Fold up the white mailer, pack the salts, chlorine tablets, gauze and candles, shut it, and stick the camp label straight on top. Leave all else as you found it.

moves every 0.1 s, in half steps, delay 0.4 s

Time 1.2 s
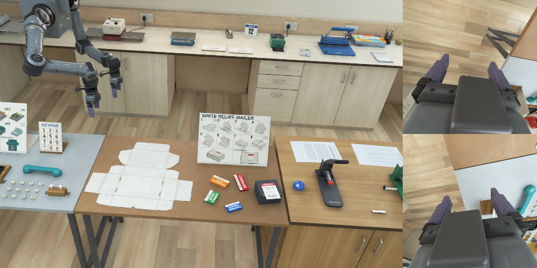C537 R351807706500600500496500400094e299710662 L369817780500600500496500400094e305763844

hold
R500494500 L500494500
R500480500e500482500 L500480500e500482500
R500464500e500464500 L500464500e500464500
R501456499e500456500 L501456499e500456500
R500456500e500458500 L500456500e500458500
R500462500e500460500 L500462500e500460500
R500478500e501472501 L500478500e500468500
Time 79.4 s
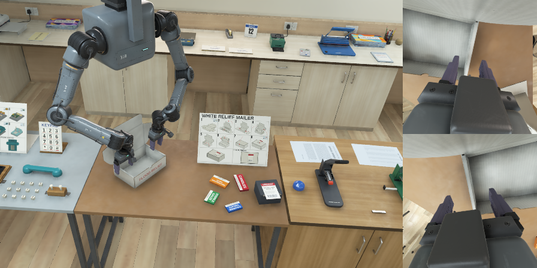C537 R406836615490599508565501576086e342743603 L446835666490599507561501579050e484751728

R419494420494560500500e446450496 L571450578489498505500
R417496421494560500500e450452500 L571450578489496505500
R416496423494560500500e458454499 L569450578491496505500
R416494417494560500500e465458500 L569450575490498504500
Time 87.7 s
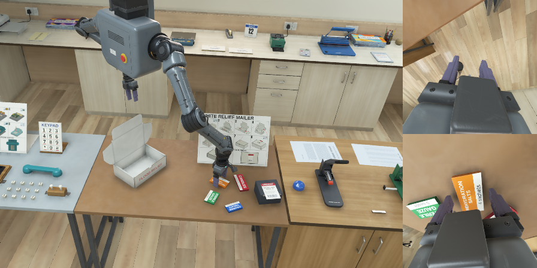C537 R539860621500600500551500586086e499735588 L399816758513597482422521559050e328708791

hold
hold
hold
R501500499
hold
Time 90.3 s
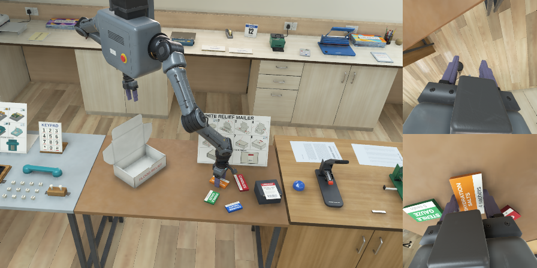C537 R539863621500600500551500586057e499737590 L399816758513597482422521559050e328708791

R395438512501502501500
R387456513500504500500
R381468513500504500500
R379476513501504501500
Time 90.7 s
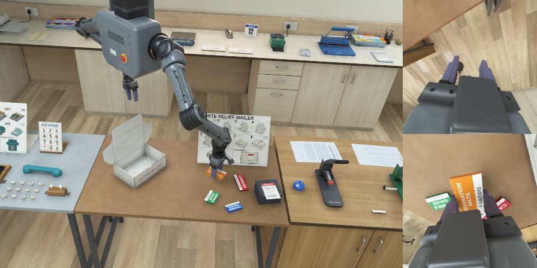C537 R531844621501600500552500586057e497725579 L400816758513597482422521559050e328708791

R379484513500504500500
R379492513500504500500e431490485
R377496514500504500500
R377496514500504500500
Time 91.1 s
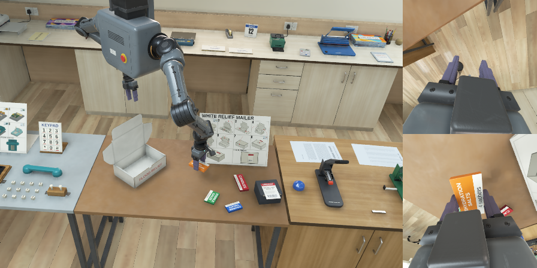C537 R506835624500600500553500584057e489714570 L399816758513597482422521559050e328708791

R377496514e480502500
R379498513500504500500e514514506
R383500511e513532515
R379502513500504500500e497546523
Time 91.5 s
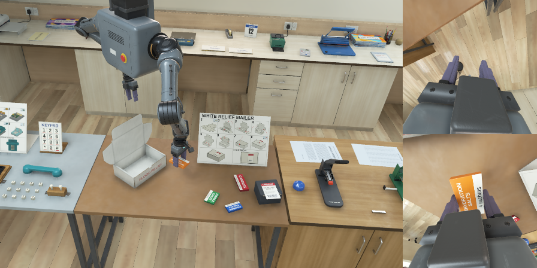C537 R479833627500600500556500583057e474711566 L399816758513597482422521559050e328708791

R376504513500504500500e483558531
R377506511500504500500e459558533
R377510511500504500500e427546532
R386512511500504500500
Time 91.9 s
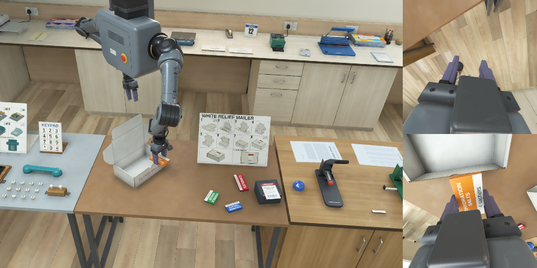C537 R451833630500600500558500581057e472715568 L400816758513597482422521559050e328708790

R431508508
R479502502
hold
hold
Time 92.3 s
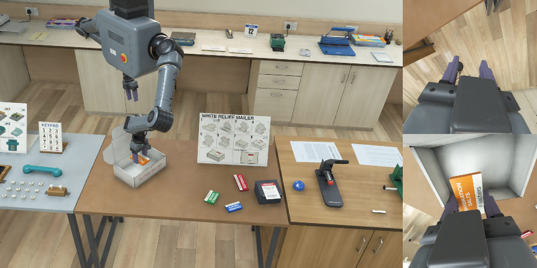C537 R424835632500600500561500579057e463727575 L399816758513597482422521559050e328708791

R500524497
R503552497
R503568500
R500576500
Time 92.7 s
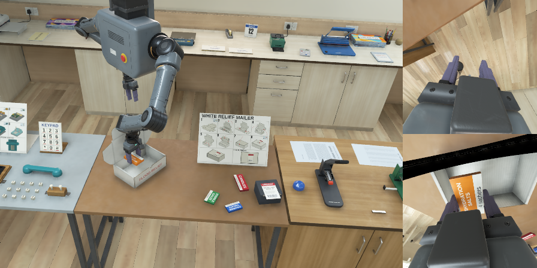C537 R419835633500600500561500579057e456729577 L400816758513597482422521559050e328708790

R500576500
R500568500
R501548499
R499530499
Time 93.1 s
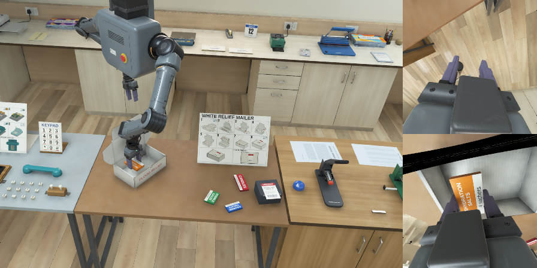C537 R419845633500600500561500579057e455732580 L399816758513597482422521559050e328708791

R499514499
hold
hold
R501500499500502500517
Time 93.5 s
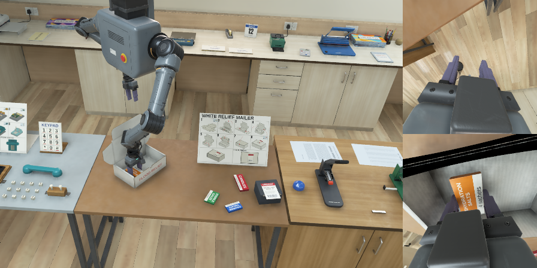C537 R419861633500600500561500579057e453738587 L399816758513597482422521559050e328708790

hold
hold
hold
hold
hold
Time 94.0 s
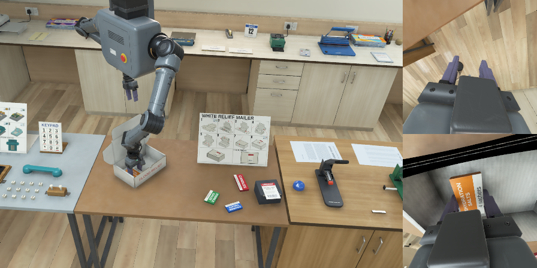C537 R419862632500600500562500579057e452739587 L399816758513597482422521559050e328708790

hold
hold
hold
hold
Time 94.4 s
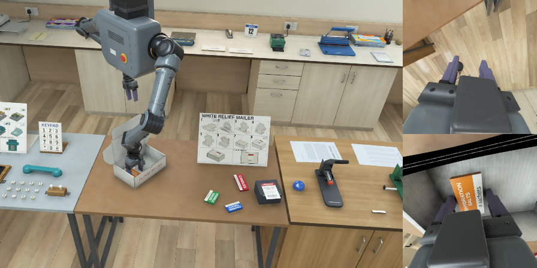C537 R419862632500600500562500579074e452739587 L399816758513597482422521559050e328708791

R500494500
R500462500
R503428500500498500500
R510414496
R523414491500496500500
R546424478500488500500
R573438468500482500500
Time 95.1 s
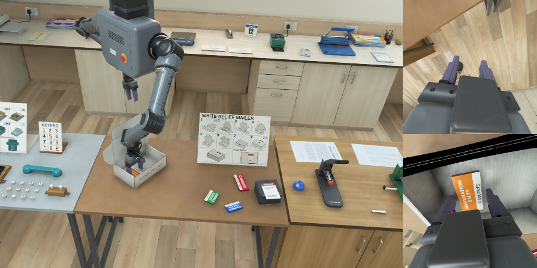C537 R419858633500600500562500579074e453738586 L399816758513597482422521559050e328708791

R596458459500478500500
R610476454500476500500
R617488452501474499500
R617492452501474499500
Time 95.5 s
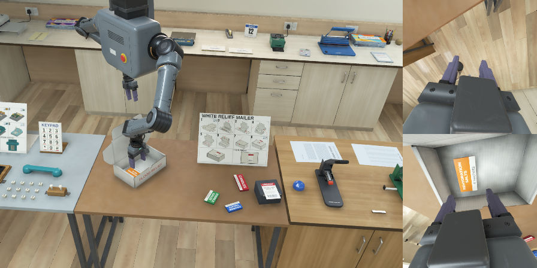C537 R426838629499600500556500583074e462729576 L399816758513597482422521559050e328708791

R614496452500474500500
R617498452500474500500
R617500452500474500500
R615502451500472500500
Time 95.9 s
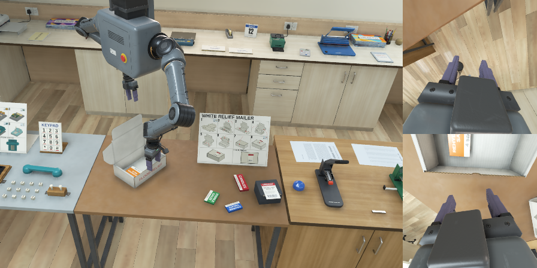C537 R451833619500600501540500592074e486717571 L399816758513597482422521559050e328708791

R615504451500472500500
R615504451499474501500
R615504451499474501500
R615506451500474500500
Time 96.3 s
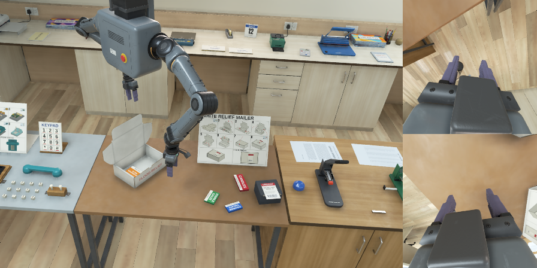C537 R477833608500600501520499598074e509703574 L399816758513597482422521559050e328708791

R614506452500474500500
R613506454500474500500
R610508454500474500500
R606512455500476500500
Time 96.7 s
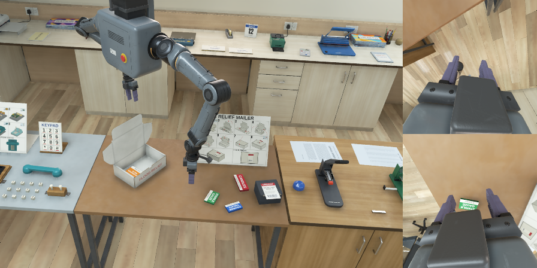C537 R499834598500600500502500600074e522693580 L399816758513597482422521559050e328708791

R604516456499476499500
R601518456499476499500
R599520457500478500500
R589518461500480500500
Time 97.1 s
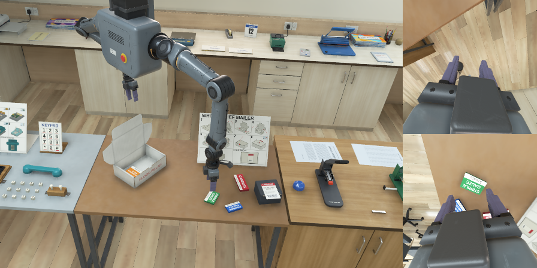C537 R528835586499600500479500598074e526690583 L399816758513597482422521559050e328708791

R555510478499488499500
R517504494499496499500
hold
hold
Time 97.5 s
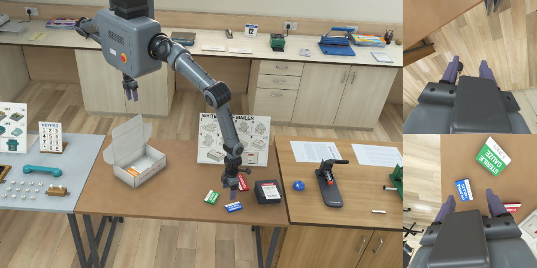C537 R548839578499600500464500593074e524697582 L399816758513597482422521559050e328708791

R506532497
R510562493
R504572499
R506566497
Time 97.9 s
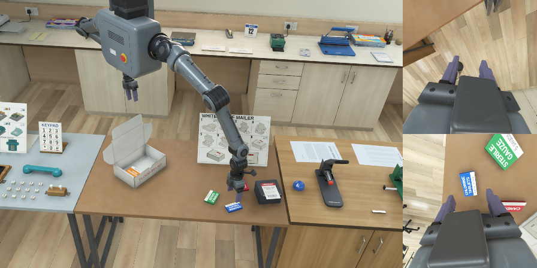C537 R554841575500600500459500591074e522702583 L399816758513597482422521559050e328708791

R506554497
R503544500
R500532500
R499524501
